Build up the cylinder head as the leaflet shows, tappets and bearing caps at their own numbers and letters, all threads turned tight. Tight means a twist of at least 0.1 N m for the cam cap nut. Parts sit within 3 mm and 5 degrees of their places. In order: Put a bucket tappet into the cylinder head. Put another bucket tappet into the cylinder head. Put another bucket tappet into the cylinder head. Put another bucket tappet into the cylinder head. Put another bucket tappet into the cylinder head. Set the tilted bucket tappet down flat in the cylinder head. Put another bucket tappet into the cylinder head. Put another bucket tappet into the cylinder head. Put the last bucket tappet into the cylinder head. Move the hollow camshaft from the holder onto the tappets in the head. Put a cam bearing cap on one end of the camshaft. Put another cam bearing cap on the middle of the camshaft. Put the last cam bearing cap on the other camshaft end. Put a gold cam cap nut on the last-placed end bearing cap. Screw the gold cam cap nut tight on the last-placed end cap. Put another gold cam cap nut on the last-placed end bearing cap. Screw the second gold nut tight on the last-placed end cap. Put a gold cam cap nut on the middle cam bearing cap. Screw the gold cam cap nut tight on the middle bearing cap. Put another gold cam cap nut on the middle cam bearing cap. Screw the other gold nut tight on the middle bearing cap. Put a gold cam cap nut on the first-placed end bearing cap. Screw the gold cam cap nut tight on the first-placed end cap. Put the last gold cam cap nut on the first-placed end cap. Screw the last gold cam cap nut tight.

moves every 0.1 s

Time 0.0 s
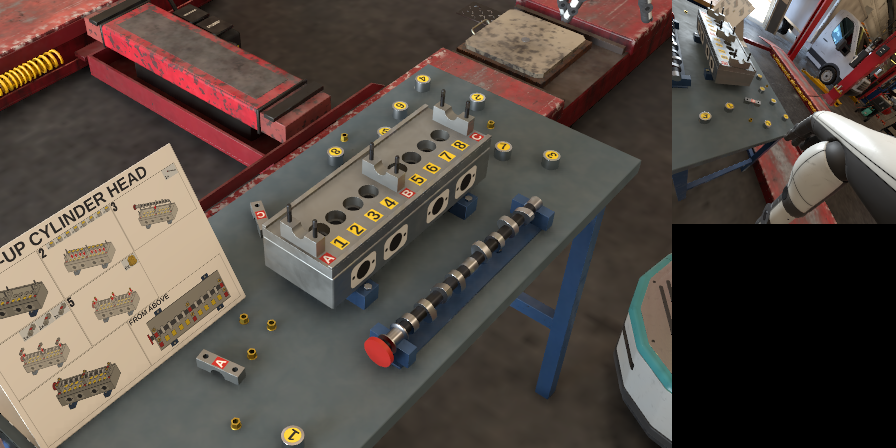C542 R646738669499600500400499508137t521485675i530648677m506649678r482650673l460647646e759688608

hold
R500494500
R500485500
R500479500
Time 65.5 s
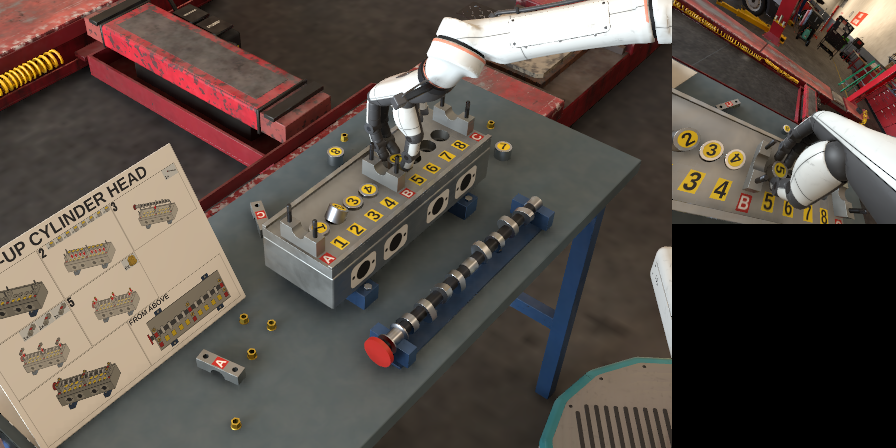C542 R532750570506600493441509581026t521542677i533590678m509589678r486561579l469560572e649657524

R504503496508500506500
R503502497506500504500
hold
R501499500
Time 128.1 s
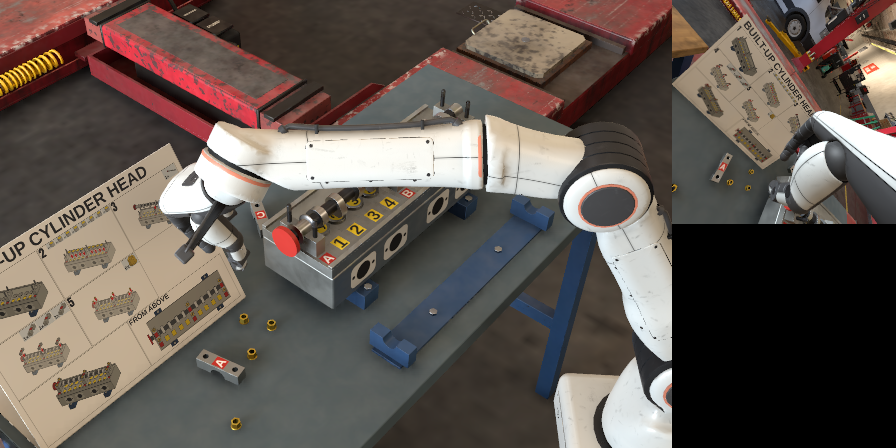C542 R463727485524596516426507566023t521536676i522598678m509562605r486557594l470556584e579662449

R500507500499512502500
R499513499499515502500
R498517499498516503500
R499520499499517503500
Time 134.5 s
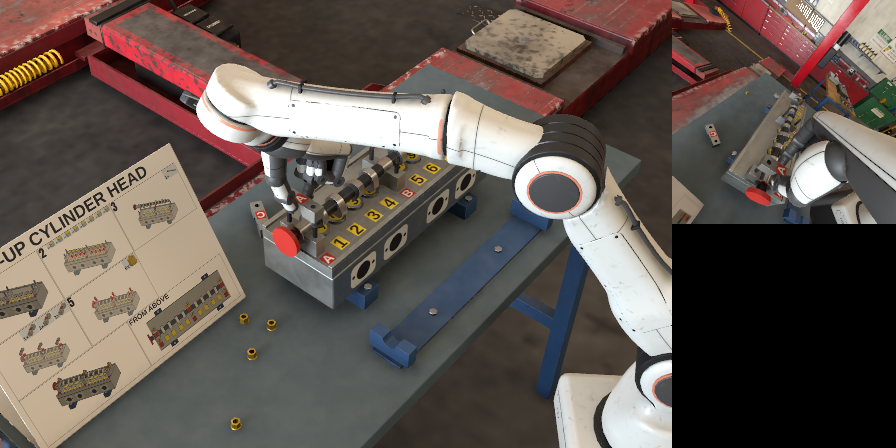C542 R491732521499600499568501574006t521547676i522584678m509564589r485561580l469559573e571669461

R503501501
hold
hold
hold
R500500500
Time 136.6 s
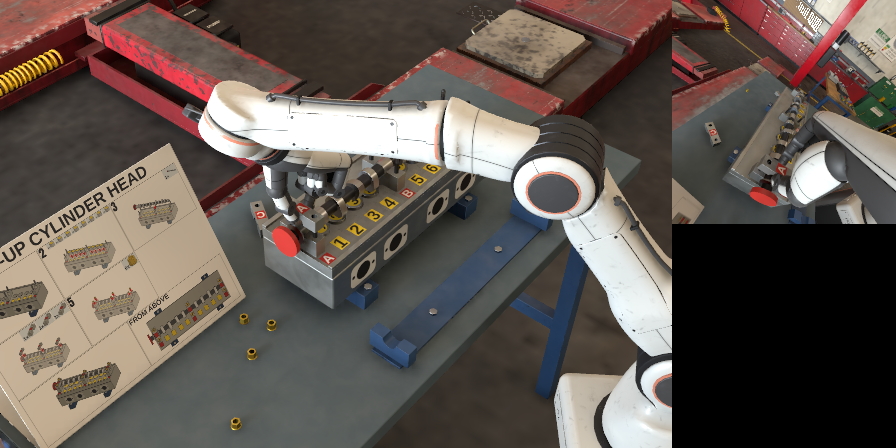C542 R491737521499600500568500573006t521547676i522584678m509564589r485561580l469559573e570669462

hold
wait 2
Rt502518495i504480493
R502500499
R502502499500500499500
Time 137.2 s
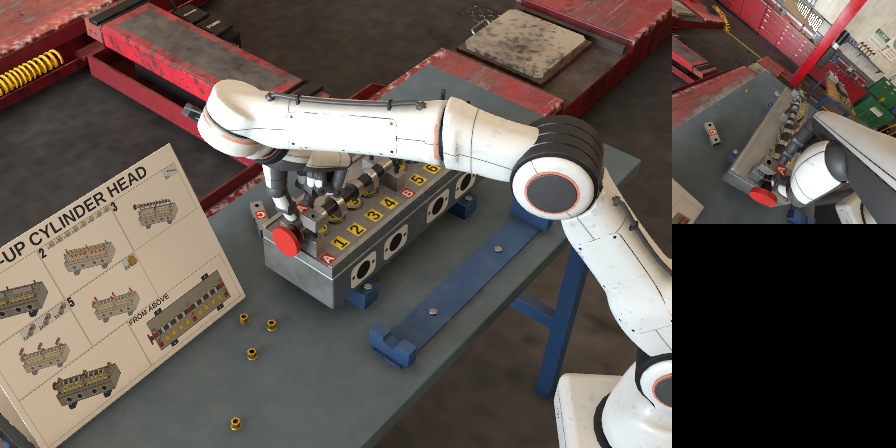C542 R491737521500600500568500573006t521547676i524584678m509564589r485561580l469559573e570670462

R502504499
R501505499
R502502499
hold
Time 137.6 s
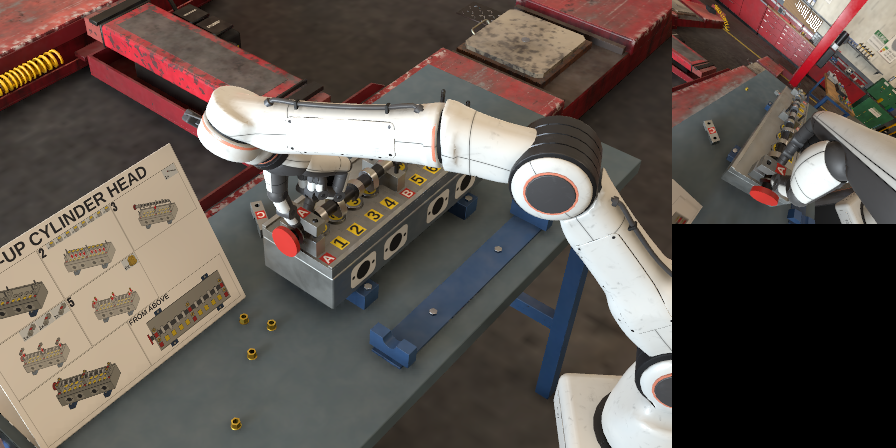C542 R491739521501600500568500573006t522547676i524584678m509564589r485561580l469559573e570670462

R501499500
hold
hold
Rt501510497i501489496
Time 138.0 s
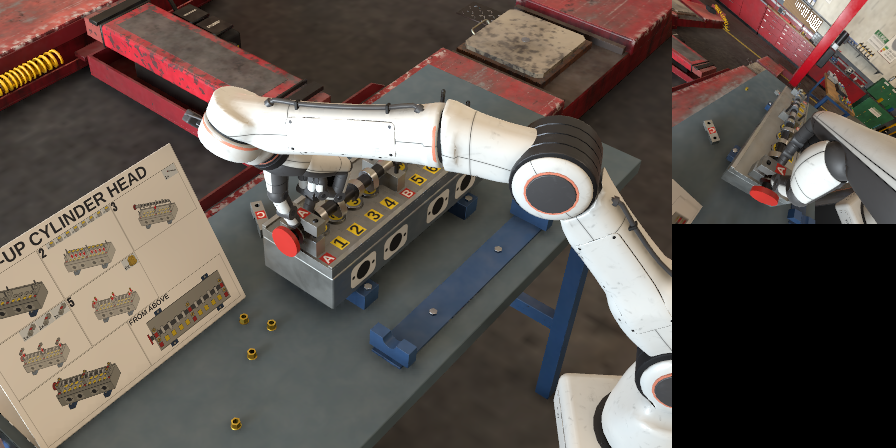C542 R491739521501600500568500573006t522547676i524584678m509564589r485561580l469559573e570670462

Rt500501500i500499500
R501498499t500499500i500501500
R501497500t500499500i500501500
R501489506500499500500t500498500i500502500
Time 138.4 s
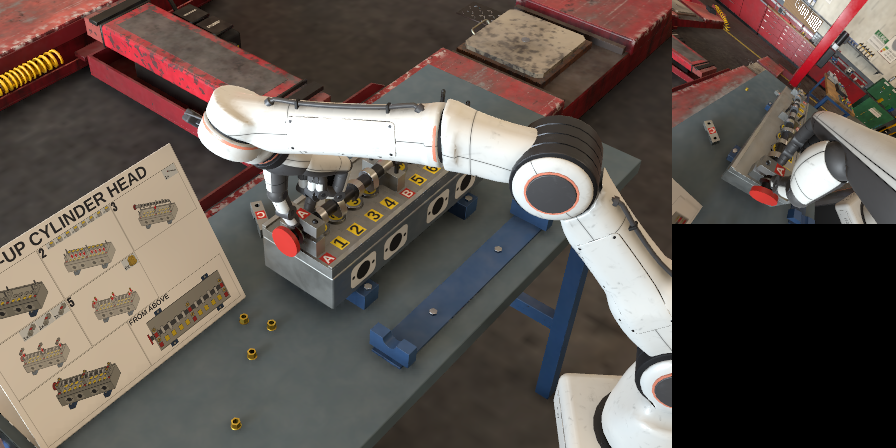C542 R491739521501600500568500573009t521545677i524586678m509564589r485561580l469559573e570670462

R501482514500497500500t500498500i500502500
R500481527500494500500t500493500i499508500m500498506r500497504l500499502
R499485539501492501500t500488500i498513500m500499506r501496505l501497508
R500489548501490502500t500484500i498517500m500499511r500498508l500499506
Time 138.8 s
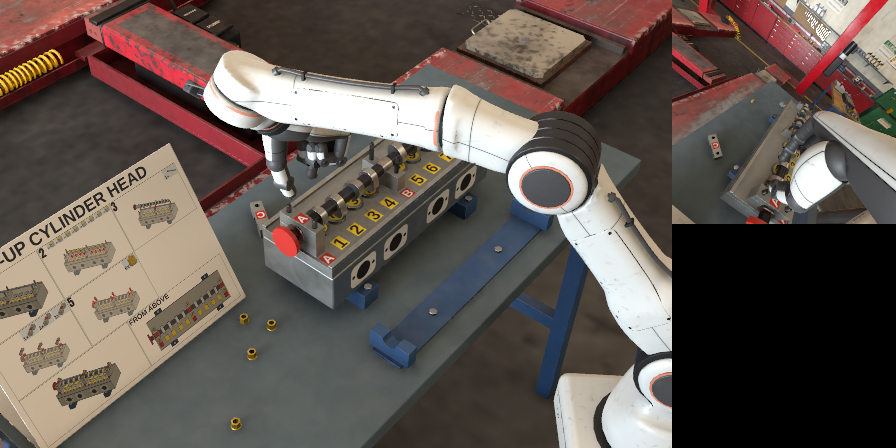C542 R491732535500600500561500579024t521535677i522598678m509563594r486558584l469556578e570671465

R502492552501488502500t500483500i499517500m500500506r500499505l500499503
R505494554502488502500t500483500i499517500m500501505r500500503l500500502
R507497554502488503500t500483500i500517500m500500505r500500503l501500502
R510498554502487503500t500487500i500513500m500499505r500500503l501500502
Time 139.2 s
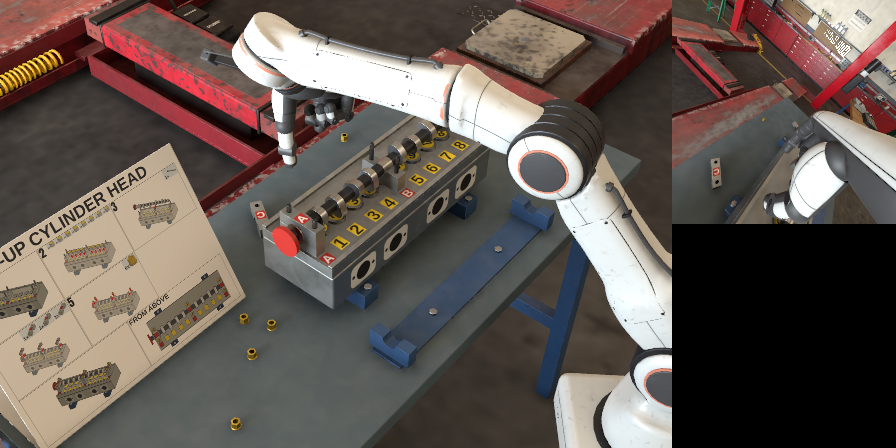C542 R493730558498600501545500589058t521512677i521621678m509562603r486557590l469557581e572671473

R514499553502486503500t500492500r500500503l501500502
R517499552502486504500r500500503l500500502
R520499551502486504500r500500503l500500502
R524498550502486504500
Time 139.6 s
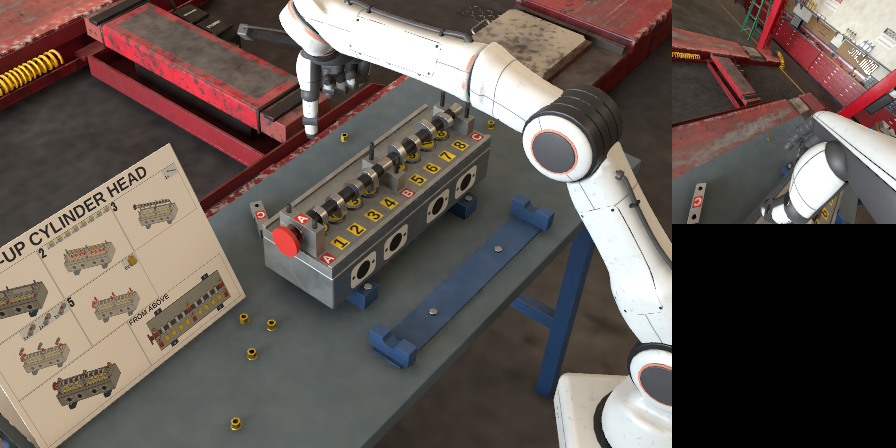C542 R500730580495600501525500597065t521507677i521625678m509562605r486557594l469556584e578670479

R528498548502486504500l501499501
R531499546501486504500l501499501
R534499544501486504500
R538499542502486503500
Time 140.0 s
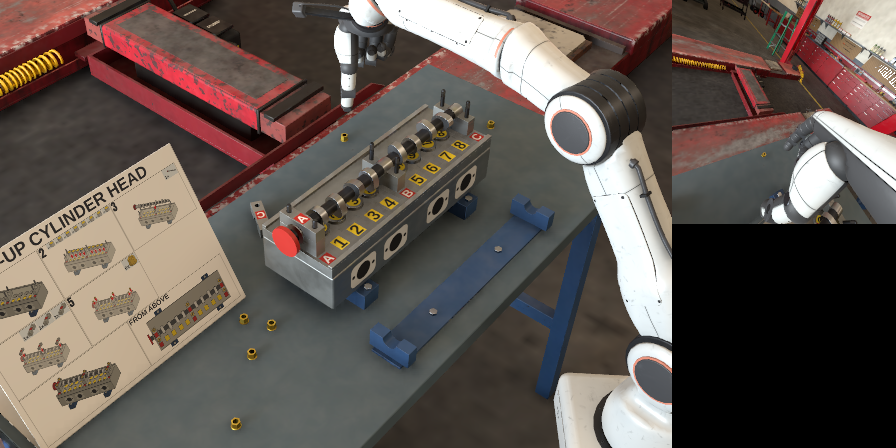C542 R513730600491600499504501600065t521507677i521625678m509562605r486557594l470555585e587669486

R541498539502486503500
R543498535501487504500
R546498534500487504500
R548500531500487503500
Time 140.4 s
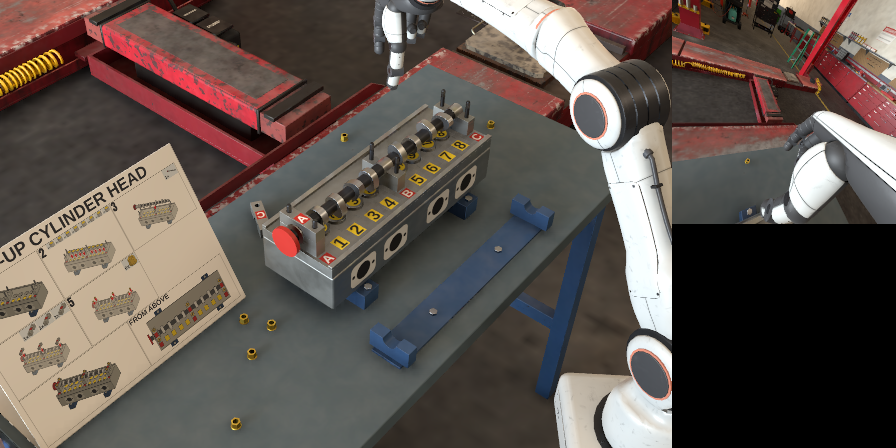C542 R532730616488599497483501598065t521507677i521625678m509562605r486557594l470555585e596669492

R548502528501488503500
R550507525500488503500
R549513522500489503500
R545522518500490502500
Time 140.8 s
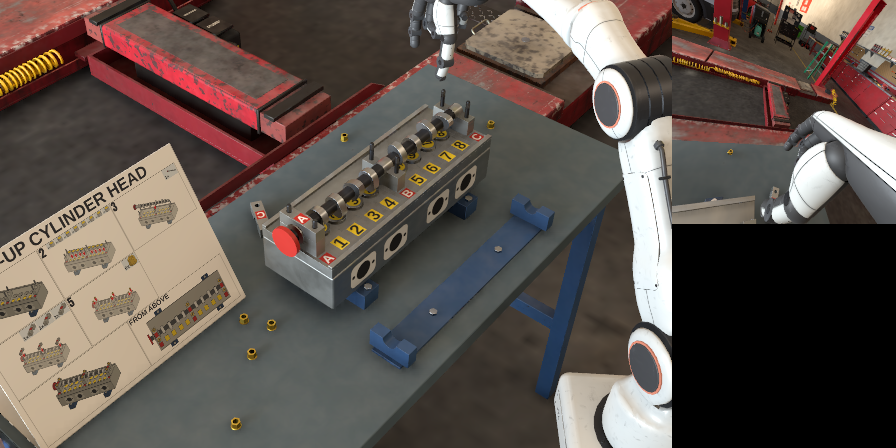C542 R552734626485599495465500594065t521507677i521625678m509562605r486557594l470555585e605672500

R540529514500491502500
R532536510500494502500
R524541507500496501500
R514545503500497500500
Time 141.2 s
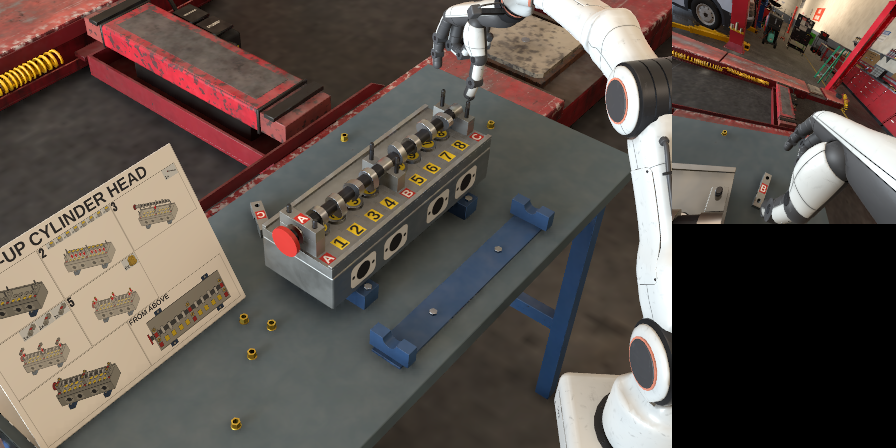C542 R565751630484598493457500590065t521507677i521625678m509562605r486557594l470555585e611676505

R509547501500498500500
R504548500
R501545499
R500536498
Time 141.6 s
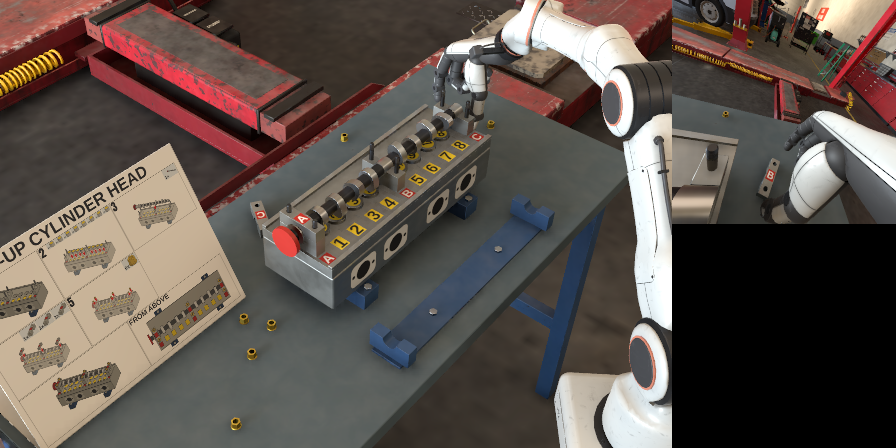C542 R566771631484598492455500589065t521507677i521625678m509562605r486557594l470555585e611680510

R500526498
R500513499
R500504499
hold
hold
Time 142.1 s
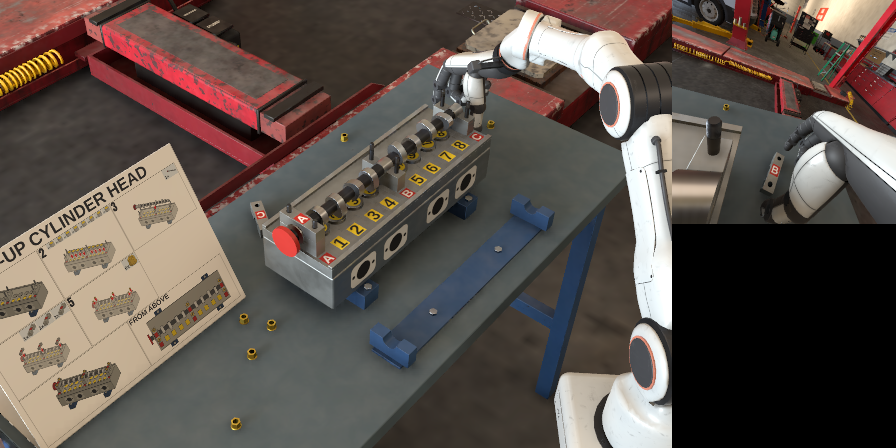C542 R566777631484598492456500590065t521507677i521625678m509562605r486557594l470555585e611681511

hold
hold
hold
R499499498
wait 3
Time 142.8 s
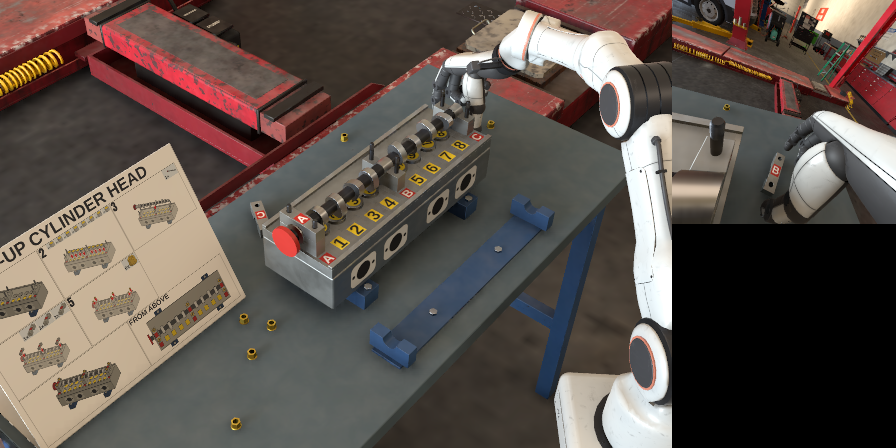C542 R566777630484598493456500590065t521507677i521625678m509562605r486557594l470555585e611681511

R497505502t500505500i500497500
R495510504
R495513503500499500500i500497500
R498510501t500504500i500497500
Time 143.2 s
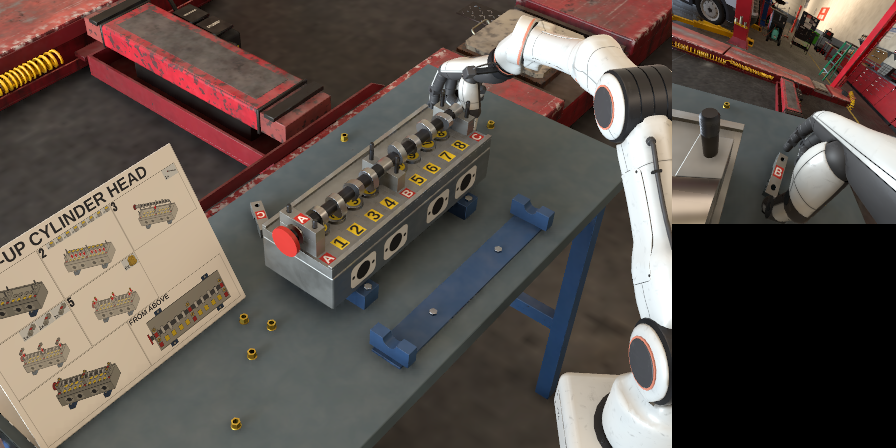C542 R564781632484598492455500589059t521512677i522622678m509562605r486557594l470555585e610684513

R499508500t500504500i500497500
R500506499500500500500t500504500i500496500
Rt500504500i500496500
R500500499t500504500i500496500
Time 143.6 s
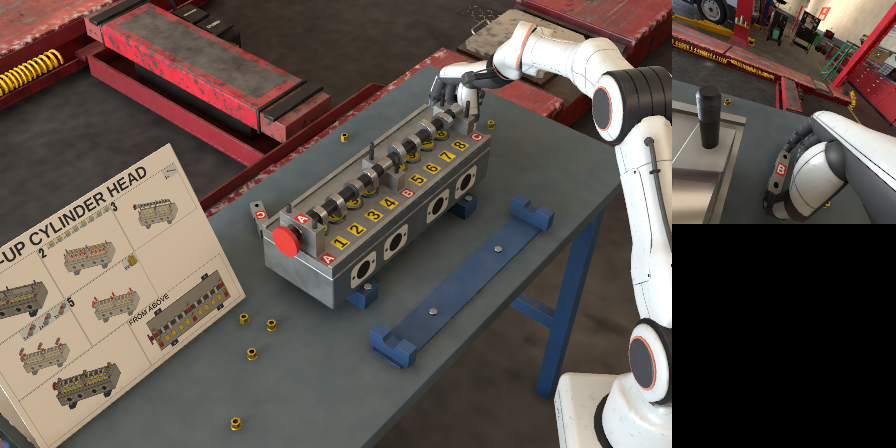C542 R564783632484598492455500589052t521516677i522617678m509562605r486557594l470555585e610685514

Rt500504500i500496500
Rt500499500i500501500
Rt500507499i500494499m500500499r500500498l500500499
Rt501515499i501486499m500500496r500500496l501500496
Rt501520498i501480498m500500495r500500496
Ri502481498m500500495r500500496l501501496
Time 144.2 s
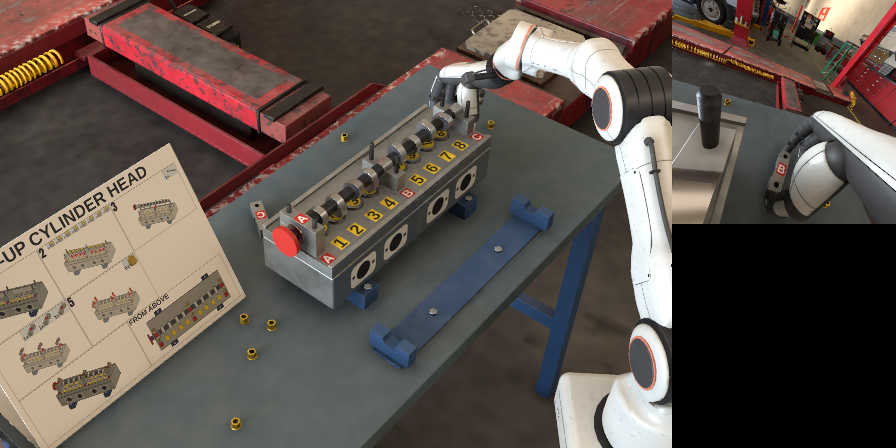C542 R564783632484598492455500589048t521519677i521615678m509562601r486557591l470556581e610685514

Rt501521497i502478497m500500496r500500496l501501496
Rm500500496r500500496
R501497499m500500496r500501496l500501497
R501486499m500500496r500501496l500501497
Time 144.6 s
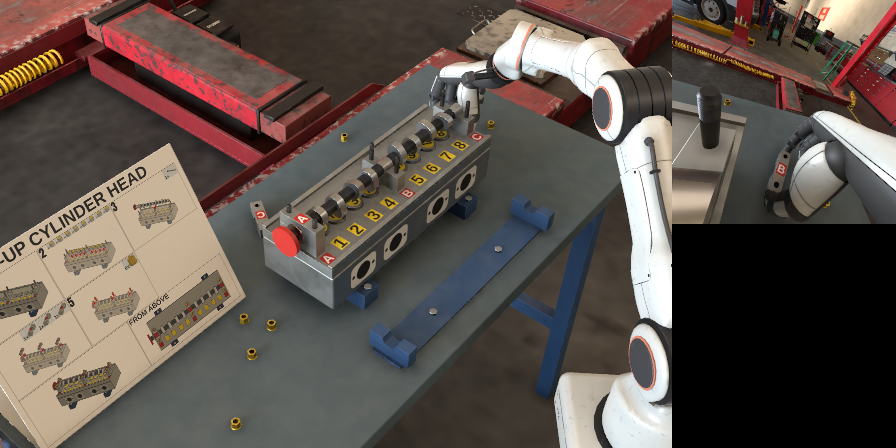C542 R564783632484598492455500589048t521519676i521614678m509562595r486557585l470557576e610685514

R500473500m500500496r499501496l500501497
R500460500m500500496r499501496l500501497
R500455499
R500448499m500502498r500502498l500501498
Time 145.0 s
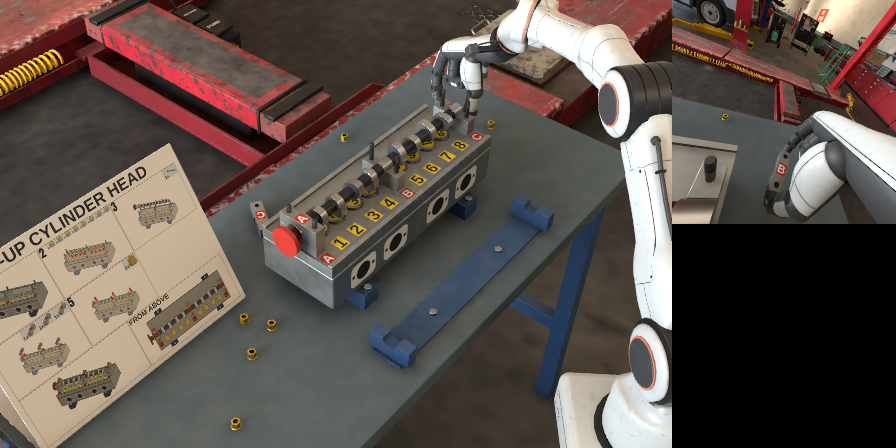C542 R564769632484598493455499589048t521519676i521614678m509562591r486558581l469559573e610681511

R499447498
R498448495500499500500
R496451492m500501499r499502499
R493455486500498500500
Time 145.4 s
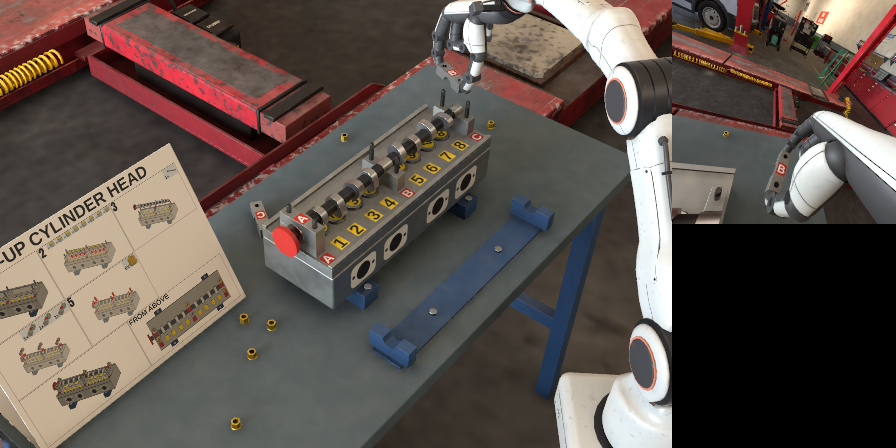C542 R563744630484598493454499589049t521519676i521614678m509564589r486560579l469559572e611676506

R490462481499496500500
R487468476499496500500
R485473471499496500500
R482479465500495500500
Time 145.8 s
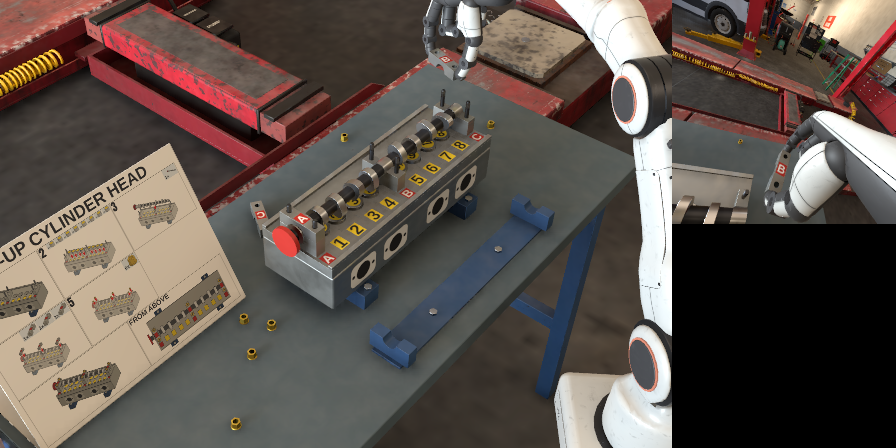C542 R557731619485598492449499586049t521519676i521614678m509564589r485561579l469559572e610670499

R481485462500494500500
R479491458499493500500
R477495456499493500500
R476497454499493500500
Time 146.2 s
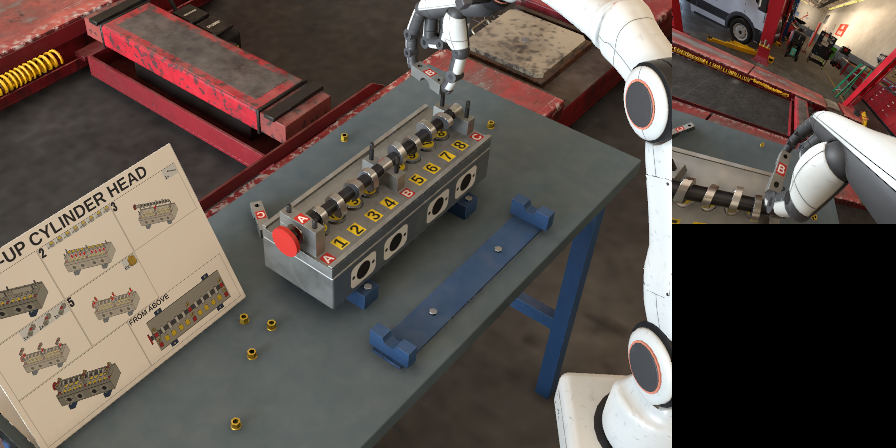C542 R547728601485598491441499581049t521519676i521614678m509564589r485561579l469559572e610662486

R476497453499493500500
R476498452499492500500
R476499453499492500500
R476500453499493500500
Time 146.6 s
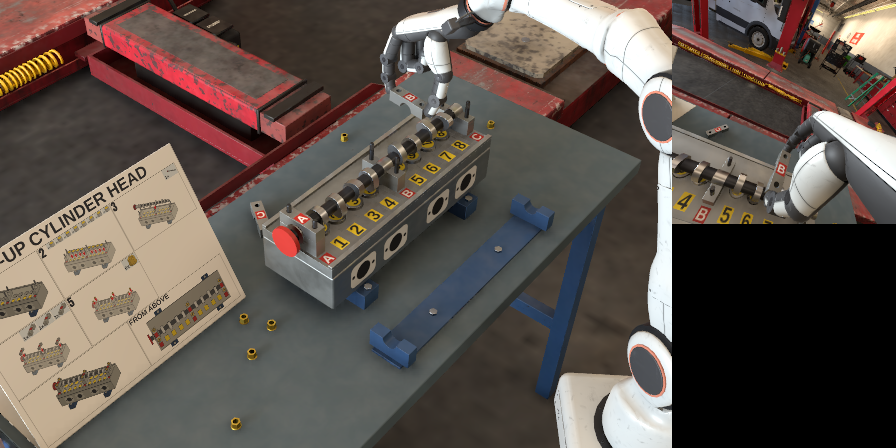C542 R537728581487599489433499574049t521519676i521614678m509564589r485561579l469559572e610656473

R476500453499493500500
R479502458499493500500
R482505464499494500500
R487508475499496501500
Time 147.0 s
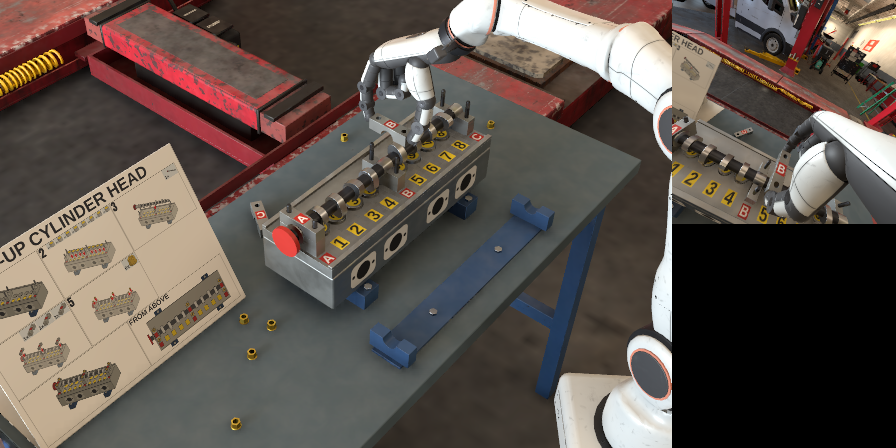C542 R528730564488599488426499567049t521519676i521614678m509564589r485561579l469559572e612654464

R492509483499498501500
R497507492
R499503498499499500500
R500500500
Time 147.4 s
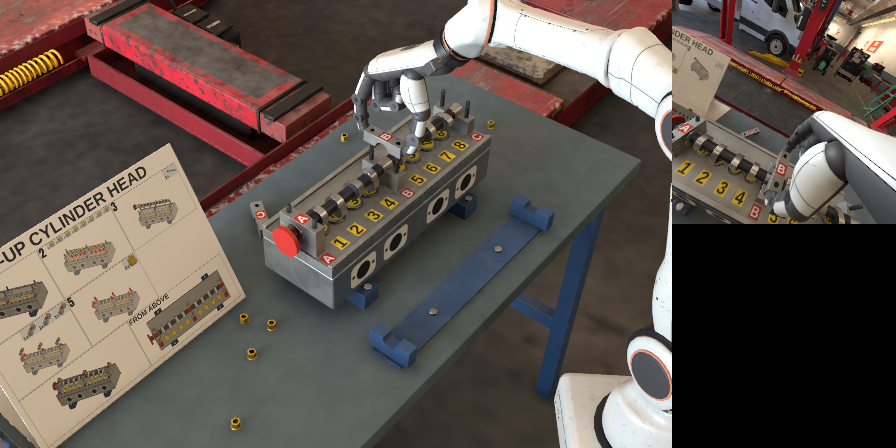C542 R526732561488598487425500566049t521519676i521614678m509564589r485561579l469559572e612653462

hold
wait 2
R500501499
R499502499
R499503499
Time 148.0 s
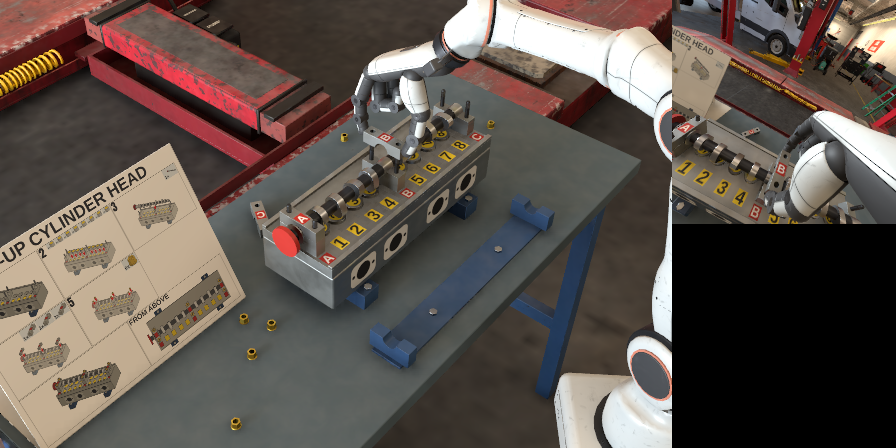C542 R526733561488598487425500566049t521519676i521614678m509564589r485561579l469559572e612654463

R500502499
R500503499
R500504499
R501505499
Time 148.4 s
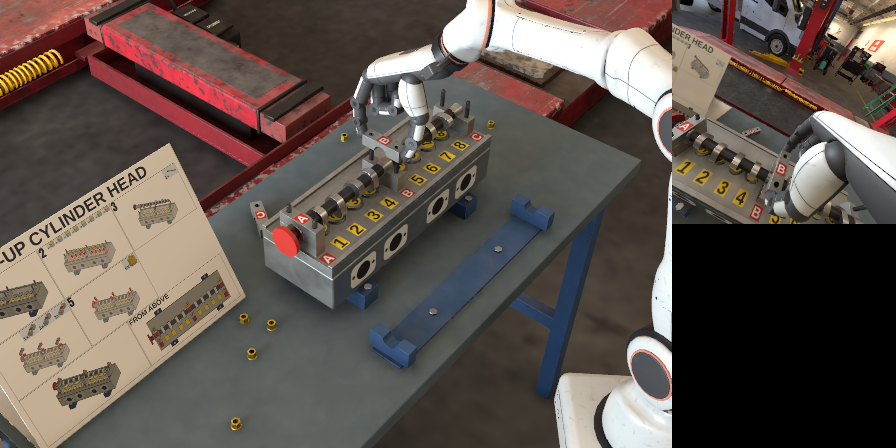C542 R526735561488598486425500566049t521519676i521614678m509564589r485561579l469559572e612654463

R501504499
R501504499
R500505499
R500505499
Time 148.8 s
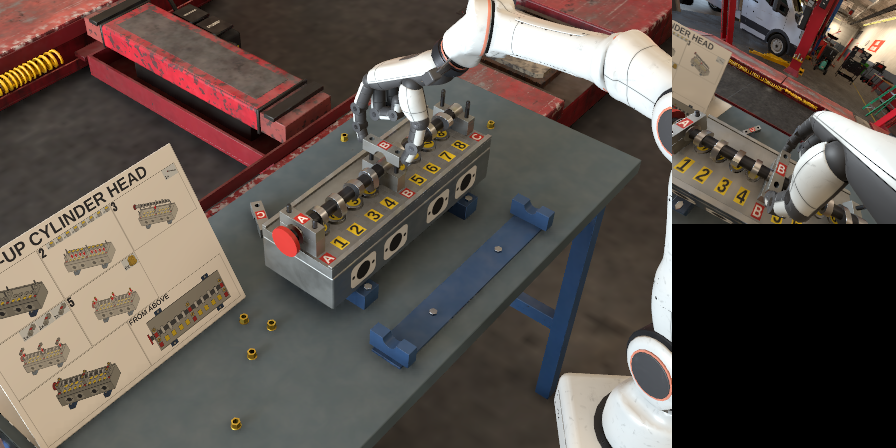C542 R526737561488598487425500566049t521519676i521614678m509564589r485561579l469559572e611654463

R500504499
R501504499
R501505499
R500505499
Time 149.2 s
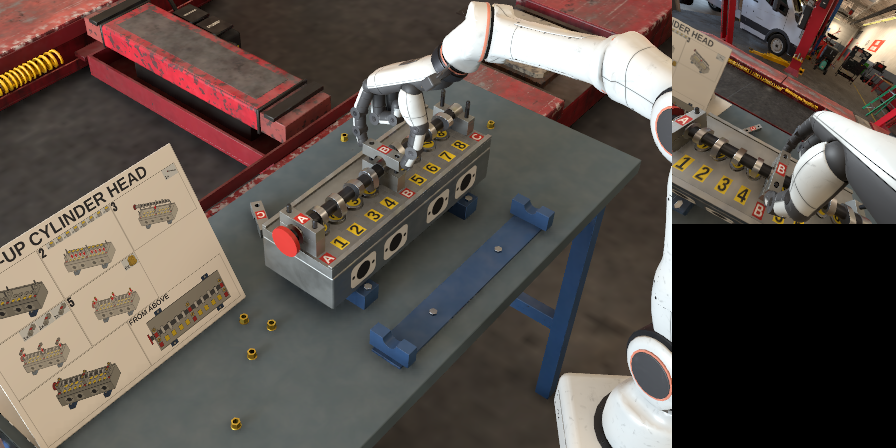C542 R526740561488598487425500566049t521519676i521614678m509564589r485561579l469559572e611654464

R500505499
R500505499
R501505500
R500505500
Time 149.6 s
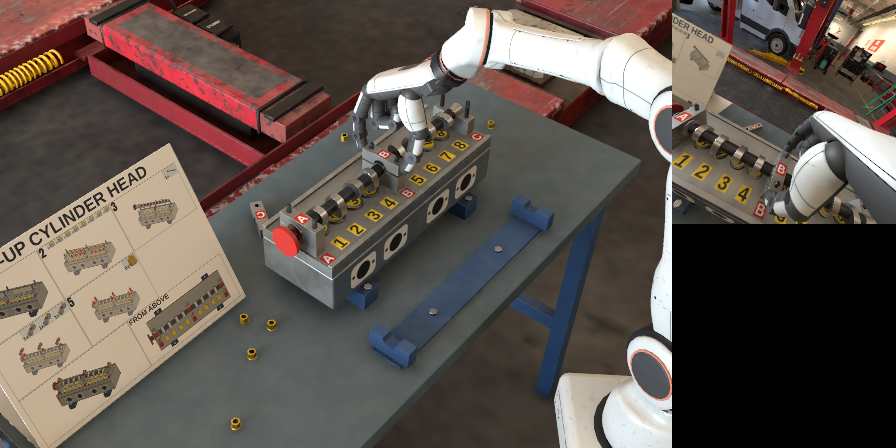C542 R526742561488598487425500566049t521519676i521614678m509564589r485561579l469559572e611654464

R500505499
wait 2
R501500499t501516499i501484499
R501499499t500505500i500495500
R500498499t500499500i500501500
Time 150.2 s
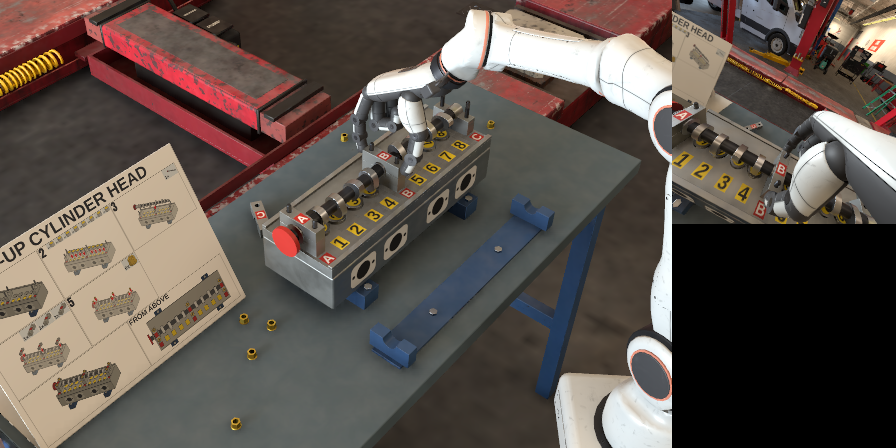C542 R526743561488598487425500566050t521518676i521615678m509564589r485561579l469559572e611654465

R500497499t500499500i500501500
R500494499t500499500i500501500
R501490499t500498500i500502500
R501485500t500494500i500505500m500499503r500499502l500499502
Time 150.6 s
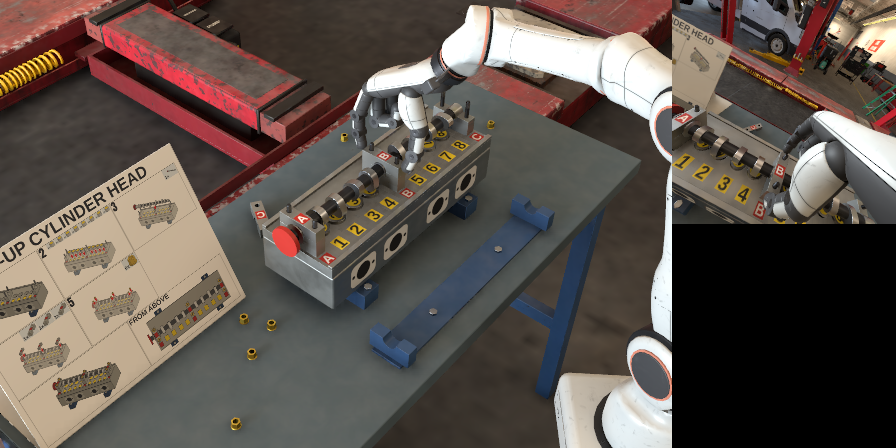C542 R526740561488598487425500566054t521516676i521617678m509564589r485561579l469559572e611654464

R500482500t500493500i500507500m500499508
R500487499t500496500i500504500m500499508r500497508l500499506
R500495499m500500509r500498506l502496506
R500499499500500501500m500499507l501498507
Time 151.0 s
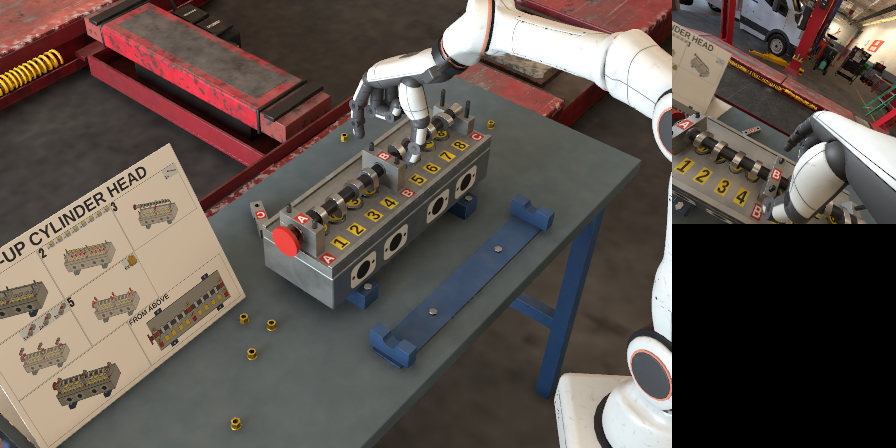C542 R526736561488598487425500566062t521510676i521623678m509563600r486558587l469556579e612654463

Rm500499506r500500503l501499506
Rm500499504r500500503
R500498500t500504500i500497500r500499506l501500503
R497490500500499500500t500509500i500492500
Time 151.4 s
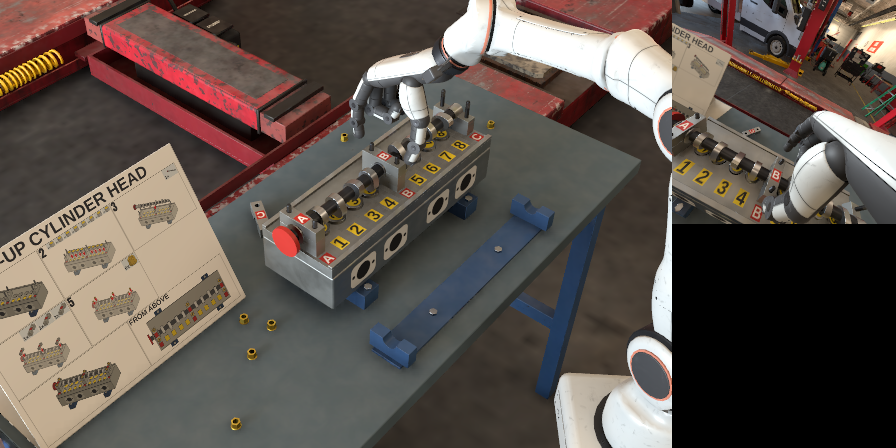C542 R526735561487598487425499566058t521512676i521621678m509562605r486557592l470555584e612654463

R493481500501496499500t500512500i500488500
R485481501501492499500t500511500i500488500
R478489502501489499500t500510500i500488500
R472497503502486498500t500509500i500488500
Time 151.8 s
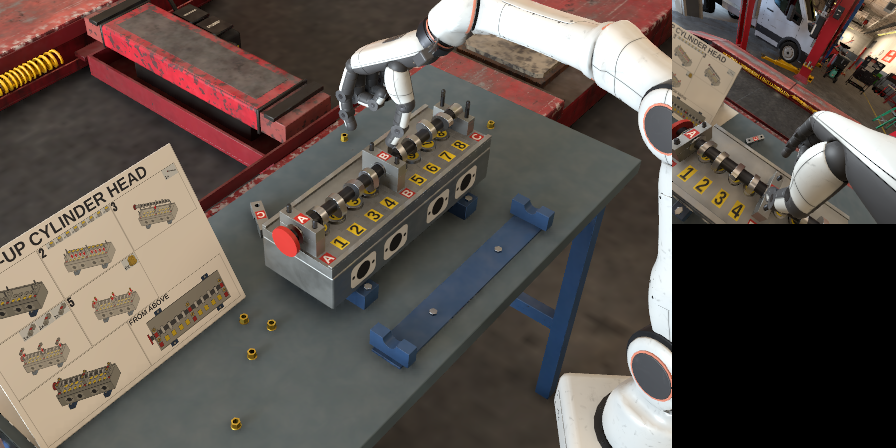C542 R518729562491599487417500556035t521527677i521605678m509562605r486557594l470555585e609655467

R468502503503484499500t500509500i500494500
R466507503503483499500t500508500i500494500
R466510503502482500500t500502499i500494499r500500499l500500499
R466513503502482500500t500499500i500497500r500501500l501500500
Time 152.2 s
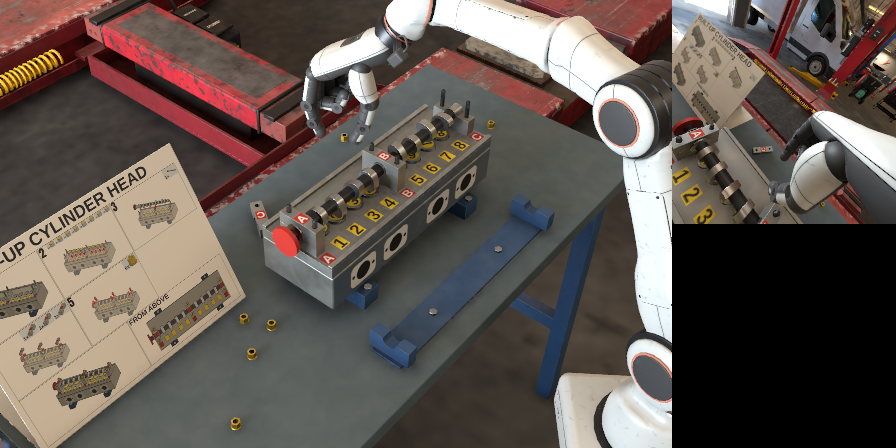C542 R504733564497599489405500532024t521534676i522597678m509562605r486557593l469555584e599661479

R467514503503483500500t500501500i500498500
R467516503503483501500t501509499i501492498m500500497r500501498l501500498
R467517503503483501500t501500500i500499500m500500501r500500501l500500499
R467521503503483501500t500499501i500503501r500500501l500500501
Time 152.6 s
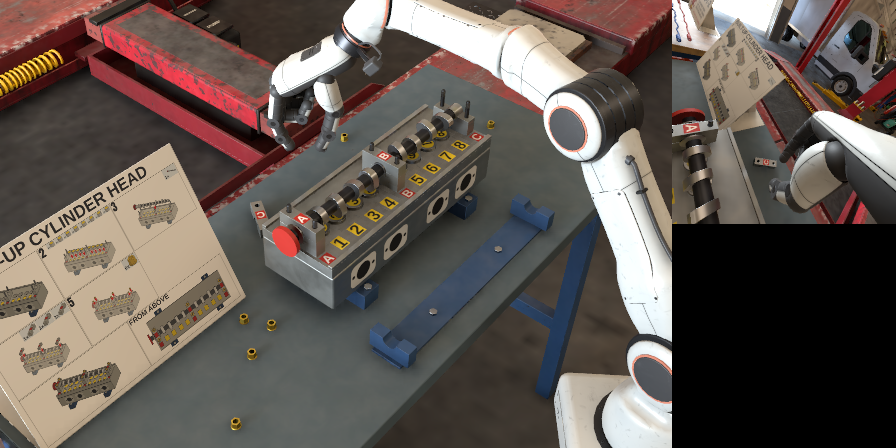C542 R489740566500600493400500506020t522537676i522595678m509561605r486557593l470555584e587671490

R467524502503483501500i499504501l500500501
R468530503503483501500
R470534502503484502500
R475536502502487502500
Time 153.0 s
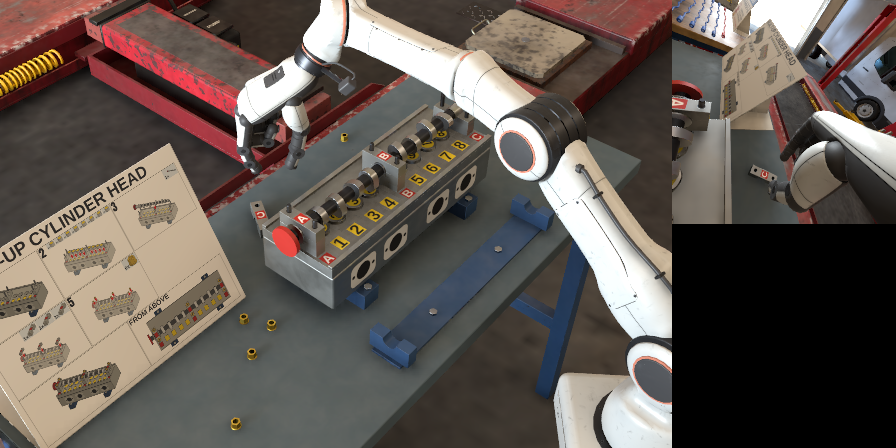C542 R477752567501600497401500483023t522535677i522597678m509561606r486557594l470556585e575688500

R481536501502490502500
R487538501501493501500
R492539501501495501500
R496533500
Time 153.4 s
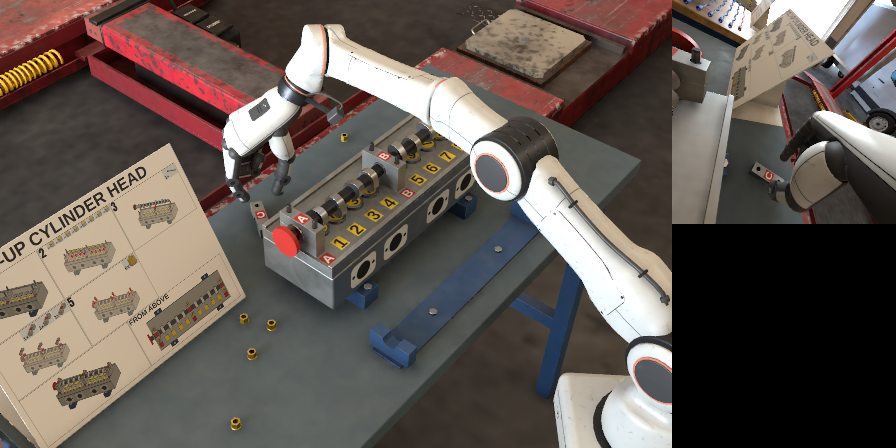C542 R470771568500600499404500471023t522536677i521597678m509561606r486557594l470556585e568702505

R498524500
R500513499
R501504499
hold
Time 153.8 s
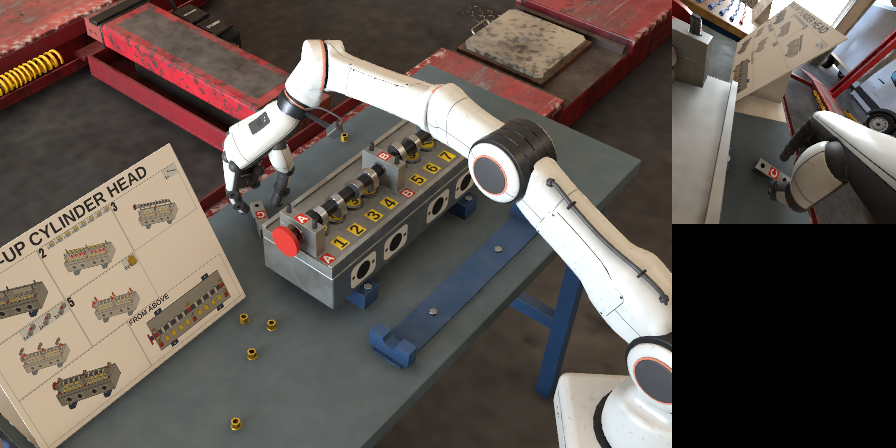C542 R469776568500600500404500471023t522536677i521597678m509561606r486557594l470556585e568703506

hold
hold
hold
R501499499500499500500
hold
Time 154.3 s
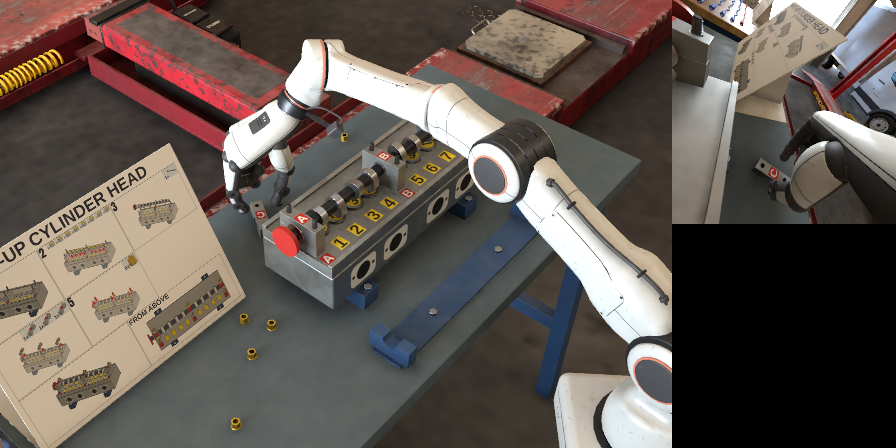C542 R470776568500600499405500470023t522536677i521597678m509561606r486557594l470556585e568703506

hold
hold
R501503499t500505500i500497500
R501509498501501500500t500507500i500495500
R501512498t500507500i500494500
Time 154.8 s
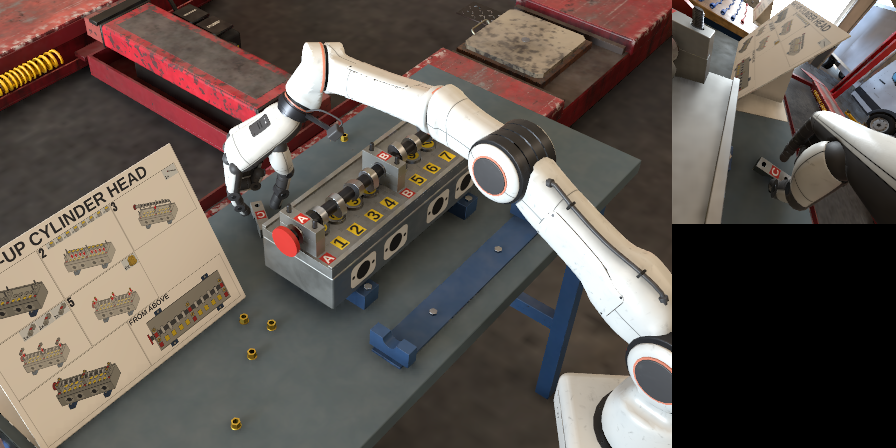C542 R470778568500600500404500471017t522540677i522595678m509561606r486557594l470556585e568703506

R501509498500501501500t500506500i500494500
R501508499t499505500i500494500
R501506499t499505500i500494500
Rt500506500i501494500
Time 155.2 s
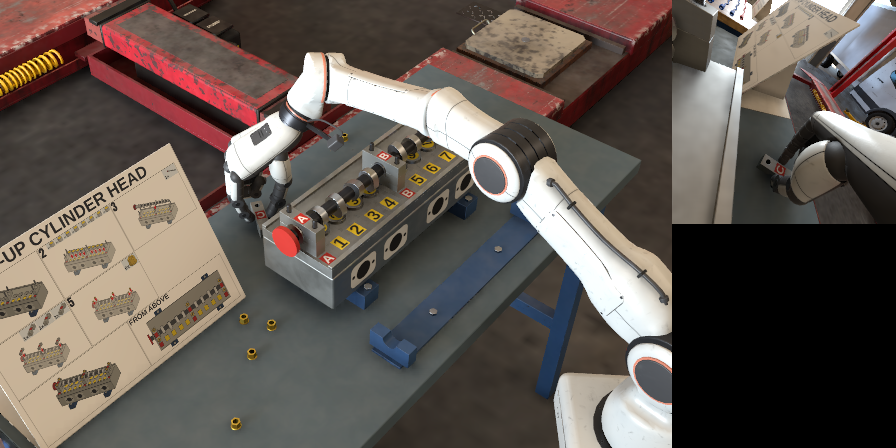C542 R470782568499600500404499472008t521546677i522588678m509561606r486557594l470556585e568703506

Rt500502499i500498499
Rt501509497i501491497m500500497r500500498l501500498
Rt502516494i502484494m500499495r500500496l501500496
Rt502521493i503480493m500499495r500500496
